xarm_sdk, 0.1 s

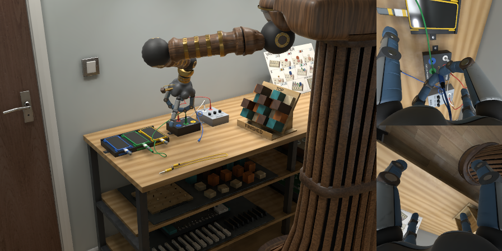R 412 -496 283, 0 0 -100, 0 100 0, 195, tips 0 -110 179, 109 0 179, 0 109 179, -109 0 179. L 625 437 126, 30 8 -95, 50 83 23, 5, tips 0 12 162, 128 0 172, -1 -12 162, -114 0 177. Base. Camera -1331 1165 938, 85 -34 -39, -38 -93 -1
right.set_servo_cartesian([411.7, -496.1, 283.1, -180.0, -0.1, 180.0])
right.set_gripper_position(850)
right.move_thumb(0.0, -109.6, 178.9)
right.move_index(109.5, 0.0, 179.0)
right.move_middle(0.0, 109.4, 179.0)
right.move_ring(-109.4, 0.0, 179.0)
left.set_servo_cartesian([625.4, 436.9, 126.1, 166.3, 12.0, 146.0])
left.set_gripper_position(21)
left.move_thumb(0.0, 12.3, 162.2)
left.move_index(128.0, 0.0, 171.8)
left.move_middle(-0.6, -12.1, 162.1)
left.move_ring(-114.2, -0.1, 177.4)
base.move(0.0, 0.0, 0.0)

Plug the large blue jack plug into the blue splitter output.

right.set_servo_cartesian([411.4, -496.1, 283.1, -180.0, -0.1, 180.0])
right.move_index(109.4, 0.0, 179.0)
left.set_servo_cartesian([623.4, 434.8, 106.4, 166.1, 12.0, 146.1])
left.set_gripper_position(0)
left.move_thumb(0.0, 3.2, 155.1)
left.move_index(127.8, 0.0, 171.9)
left.move_middle(-0.5, 0.9, 152.0)
left.move_ring(-115.0, -0.1, 177.5)
base.move(0.2, 0.0, 0.0)
